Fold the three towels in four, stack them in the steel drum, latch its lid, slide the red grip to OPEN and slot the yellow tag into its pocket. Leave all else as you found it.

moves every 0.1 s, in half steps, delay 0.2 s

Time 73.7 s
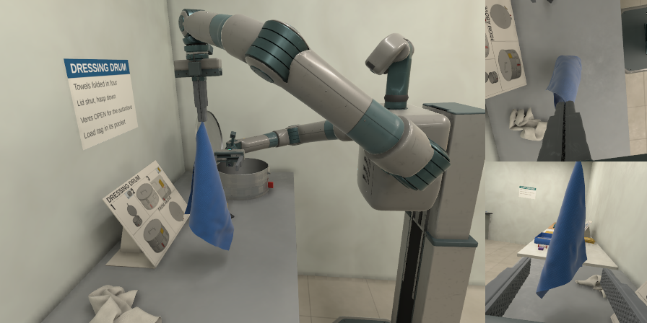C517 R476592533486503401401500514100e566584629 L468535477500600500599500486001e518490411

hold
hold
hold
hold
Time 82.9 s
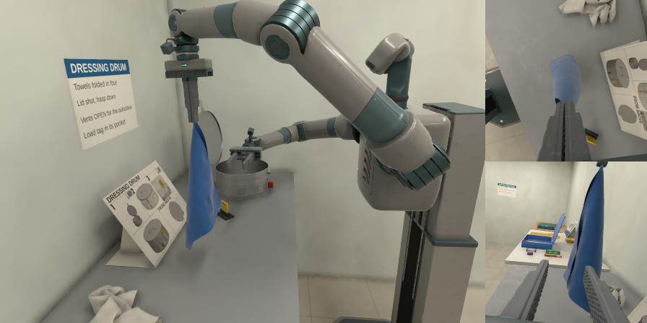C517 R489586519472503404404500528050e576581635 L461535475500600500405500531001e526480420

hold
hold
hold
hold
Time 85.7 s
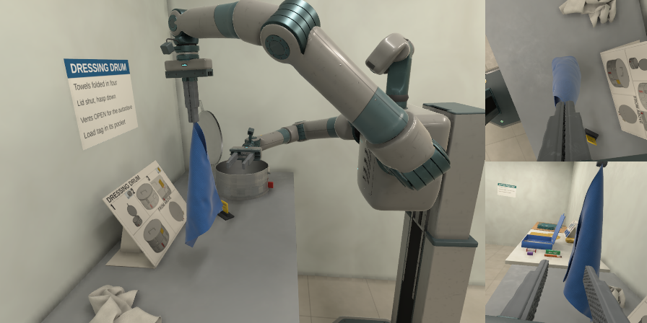C517 R489586519472503404404500528050e575581635 L461535475500600500405500532001e526480420

hold
hold
hold
hold
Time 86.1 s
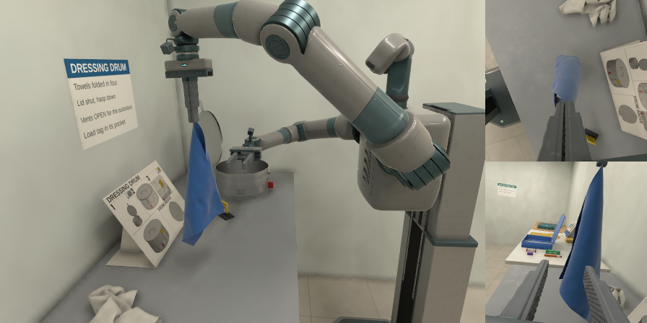C517 R489586519472503404404500528050e575581635 L461535475500600500405500532001e526480420

hold
hold
R494472465502516501464
R487448433502530501500
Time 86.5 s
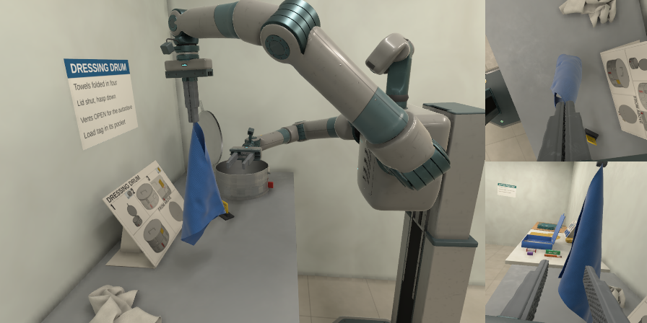C517 R489586519472503404404500528050e575581635 L461535475500600500405500532001e526480420

R484430412500540500500
R485426411500540500500
R486424413497542501500e419390470
R484422412500544500500e401386451
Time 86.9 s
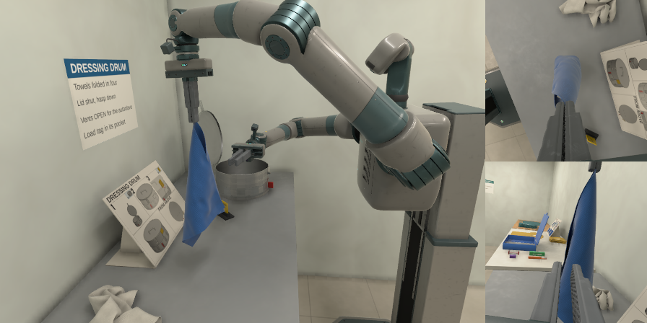C517 R487578509458503410409500543014e572575635 L461535475500600499405501532001e526480420

R482424411500546500500e385392423
R482426408503548499500e373396403
R477426408503548499500
R472428409503548499500
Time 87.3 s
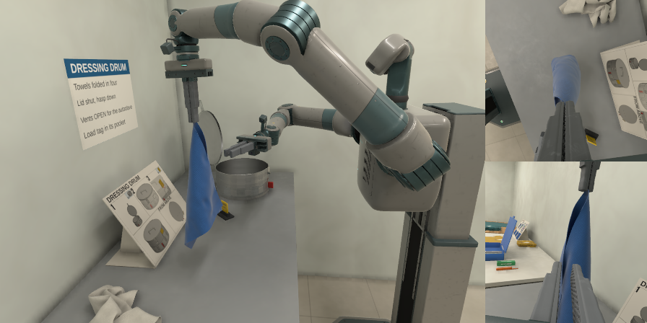C517 R483564492434502425425501566014e551553623 L461535475500600500405501532001e526480420

R460436413501550498500
R446448418500550500500
R448462437500540500500
R466478461
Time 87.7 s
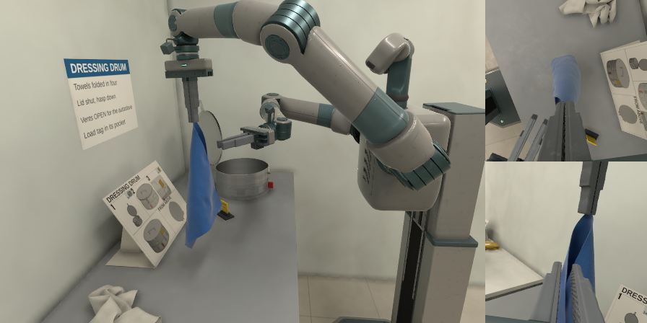C517 R478554479418504443443500582014e534541605 L461535475500600499405501532001e526480420

R486488486499512502500
L505498503
hold
R502498501500500500500
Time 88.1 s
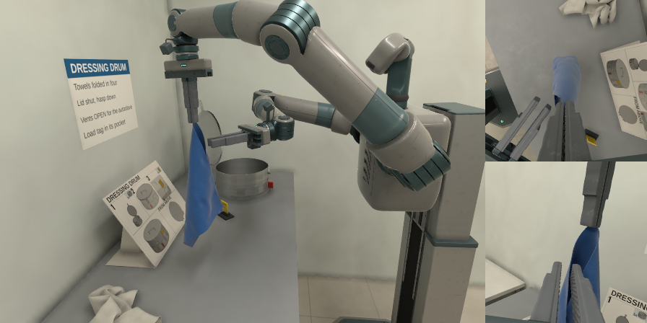C517 R472551472411503455455500589014e523536586 L461535474500600500405500532001e526480420

hold
hold
hold
hold
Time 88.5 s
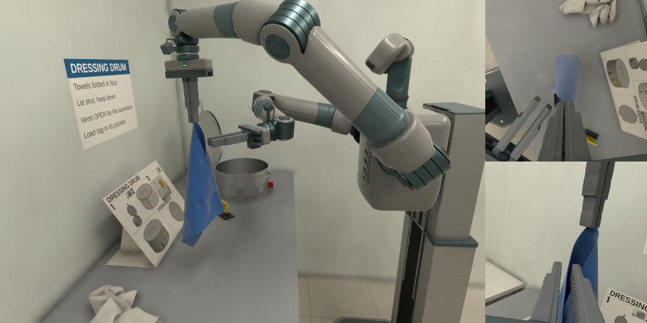C517 R472551472411504455455500589014e523536586 L461535475500600500405500532001e526480420

hold
hold
hold
hold
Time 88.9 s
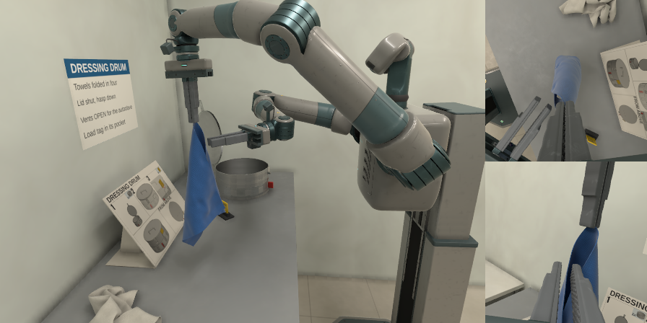C517 R472551473411504455455500589014e523536586 L461535475500600500405500532001e526480420

hold
hold
hold
hold
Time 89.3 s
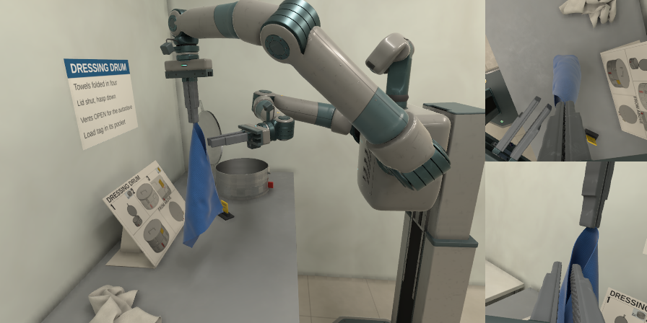C517 R472551472411504455455500589014e523536586 L461535475500600500405500532001e526480420

hold
hold
hold
hold
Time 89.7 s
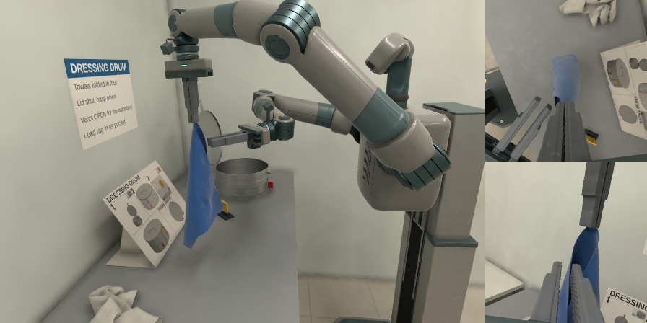C517 R472551472411504455455500589014e523536586 L461535475500600500405500532001e526480420

hold
hold
hold
hold
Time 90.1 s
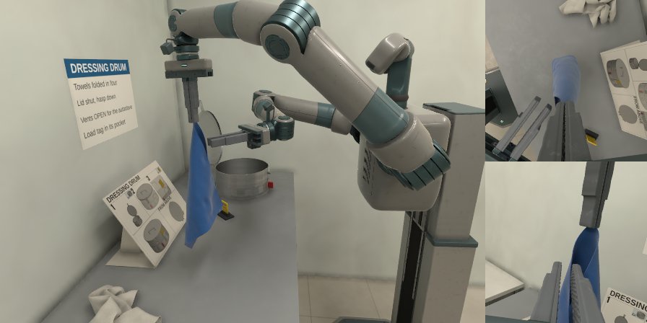C517 R472551472411504455455500589014e523536586 L461535475500600500405500532001e526480420

hold
hold
hold
hold
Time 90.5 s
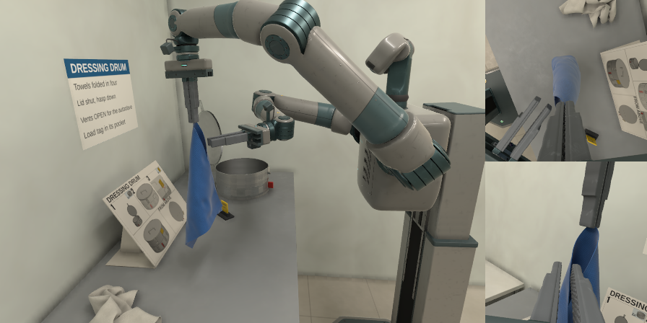C517 R472551472411504455455500589014e523536586 L461535475500600500405500532001e526480420

hold
hold
hold
hold
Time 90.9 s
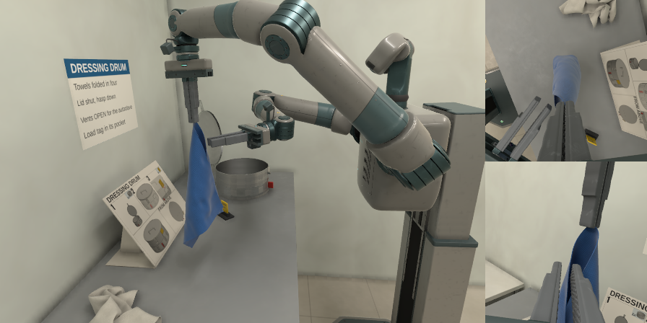C517 R472551472411504455455500589014e523536586 L461535475500600500405500532001e526480420

hold
hold
hold
hold
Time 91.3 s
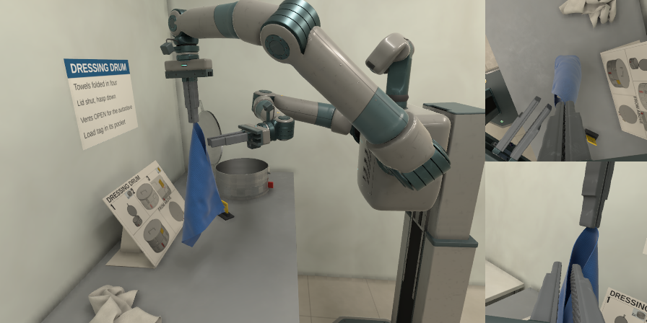C517 R472551472411504455455500589014e523536586 L461535475500600500405500532001e526480420

hold
hold
hold
hold
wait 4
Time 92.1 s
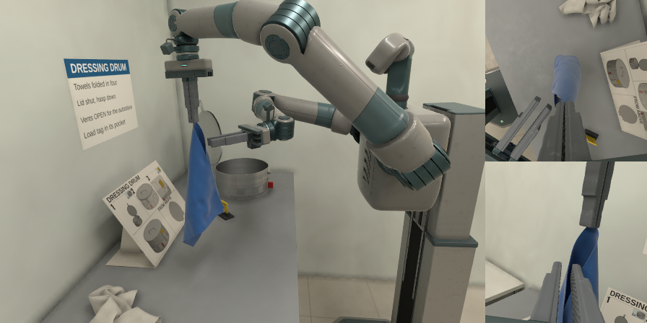C517 R472551472411504455455500589014e523536586 L461535475500600500405500532001e526480420

hold
hold
hold
hold
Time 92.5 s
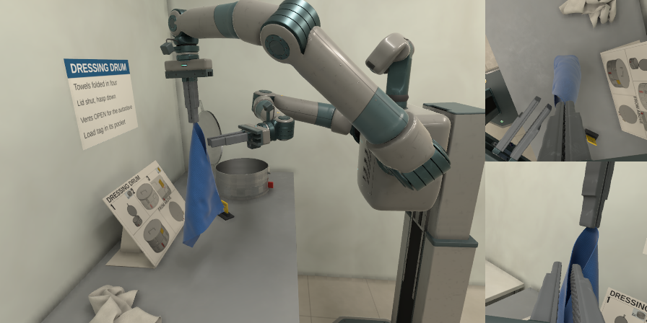C517 R472551472411504455455500589014e523536586 L461535475500600500405500532001e526480420

hold
hold
R484498492
R467500485
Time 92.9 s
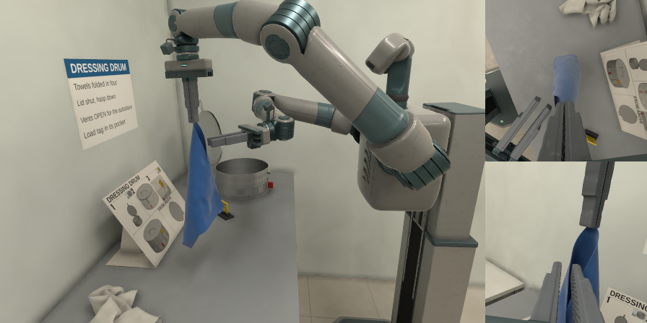C517 R472551472411504455455500589014e523536586 L461535475500600500405500532001e526480420

R452502478
R451506477500498500500
R461518479500488500500
R479532484500476500500
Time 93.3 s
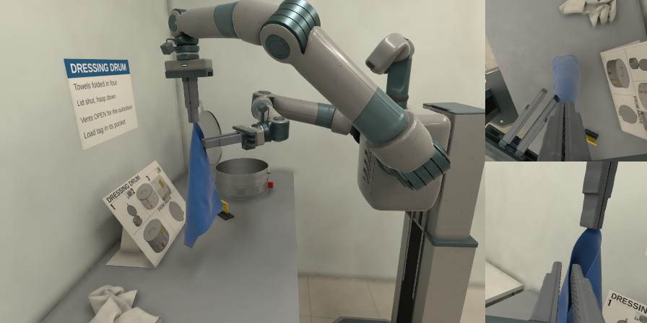C517 R465551469411504455455500589014e522537583 L461535475500600500405500532001e526480420

R497546491500464500500
R512554496499456502500
R522564500500454500500
R529572500500454500500
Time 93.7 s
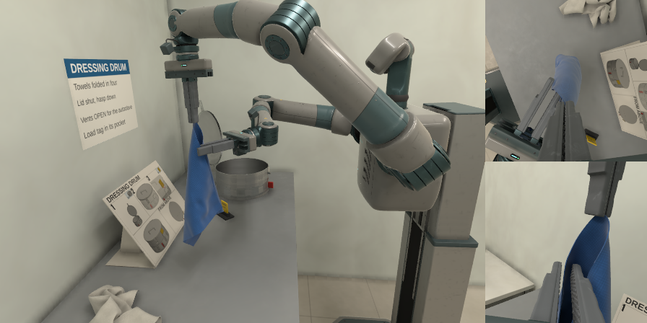C517 R462558467420503441441500580014e525544591 L461535474500600500405500532001e526480420

R531574501500456500500
R531578504500460500500
R528578509500464500500
R528578512500470500500
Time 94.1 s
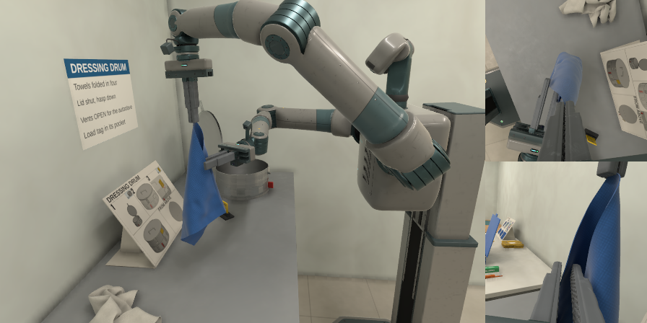C517 R466568467435503424424500565014e529554599 L461535475500600500405500532001e526480420

R524578514500474500500
R524578514500478500500
R523578513500480500500
R521576512500484500500
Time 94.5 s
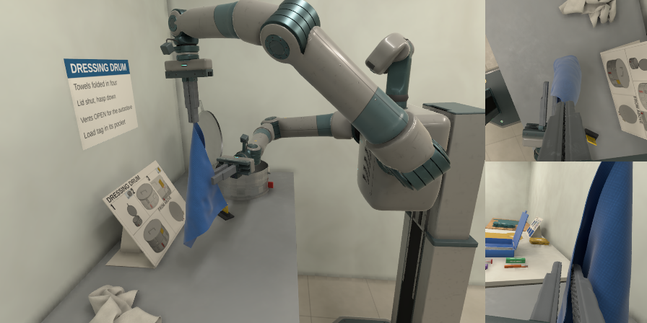C517 R471584470451503413413501550014e536573606 L461535475500600500405500532001e526480420

R522576510500486500500
R523574508499488502500
R526572508499490502500
R523568508500492500500
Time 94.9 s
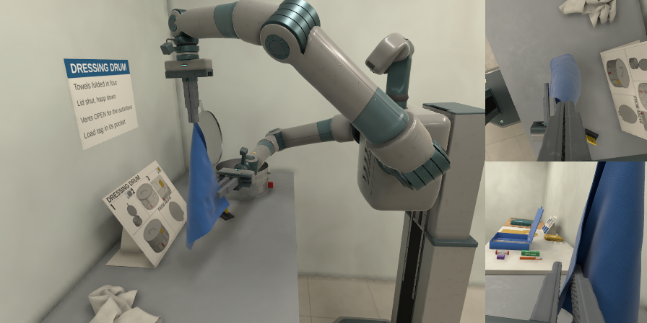C517 R474597472458503409409501542014e542588608 L461535475500600500405500532001e526480420

R517546507
R511524502
hold
hold
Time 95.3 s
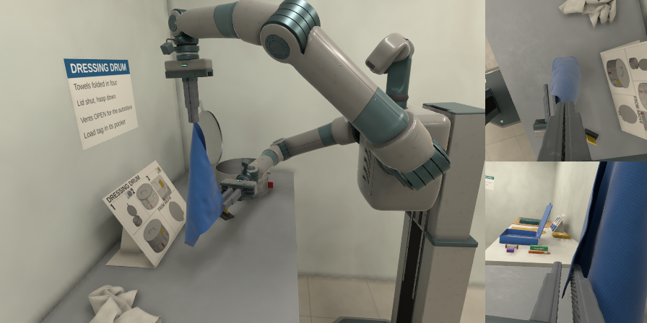C517 R477605473462503408408501538014e546597608 L461535475500600500405500532001e526480420

hold
hold
hold
hold
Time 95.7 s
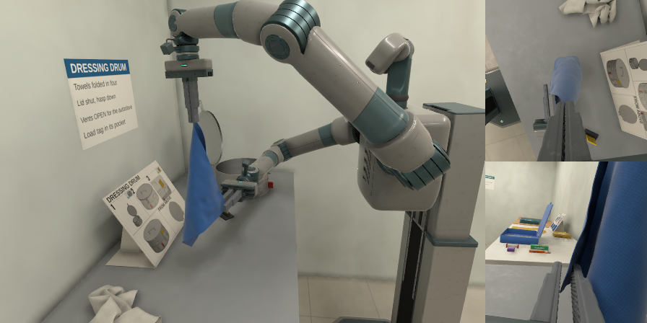C517 R477606473462503408408501538014e547597608 L461535475500600500405500532001e526480420

hold
hold
hold
hold
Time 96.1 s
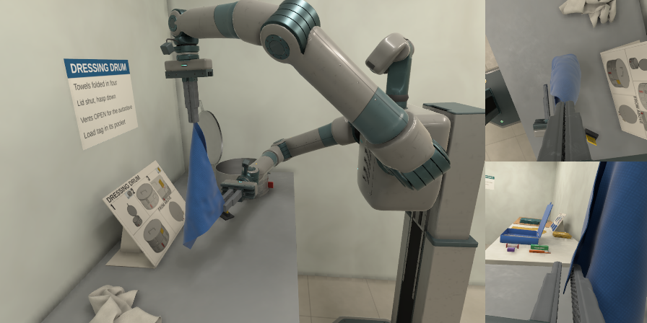C517 R477606473462503408408501538014e547597608 L461535475500600500405500532001e526480420

hold
hold
hold
hold
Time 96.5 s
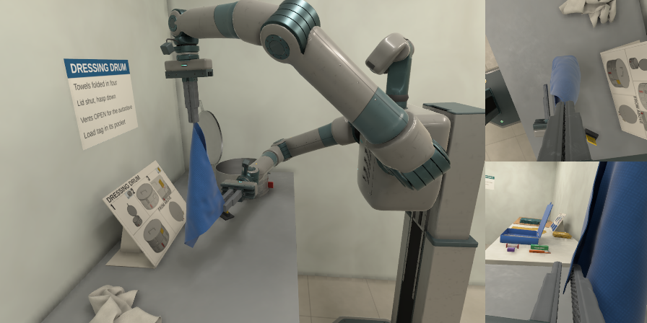C517 R477606473462503408408501538014e547597608 L461535475500600500405500532001e526480420

hold
hold
hold
hold
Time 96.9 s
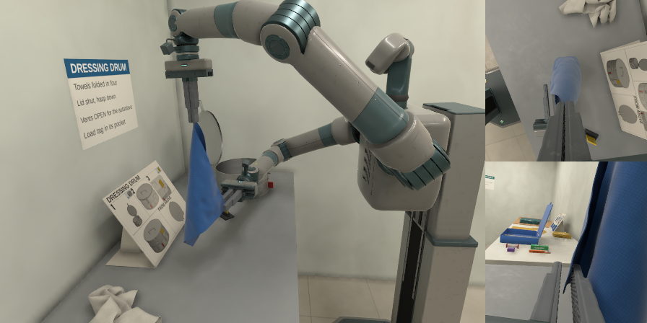C517 R477606473462503408408501538014e547597608 L461535475500600500405500532001e526480420

hold
hold
hold
hold
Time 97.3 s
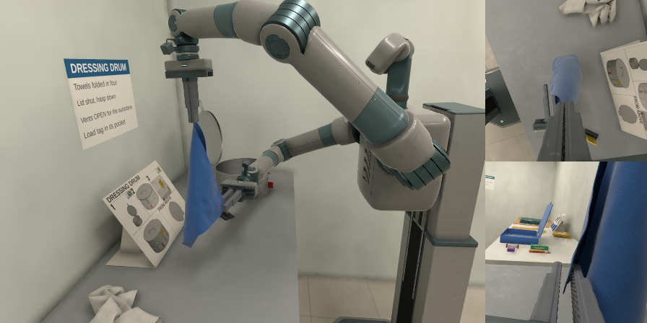C517 R477606473462503408408501538014e547597608 L461535475500600500405500532001e526480420

hold
hold
hold
hold
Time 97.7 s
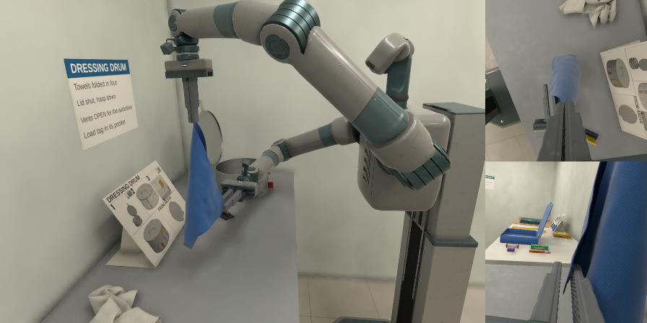C517 R477606473462503408408501538014e547597608 L461535475500600500405500532001e526480420

hold
hold
hold
hold
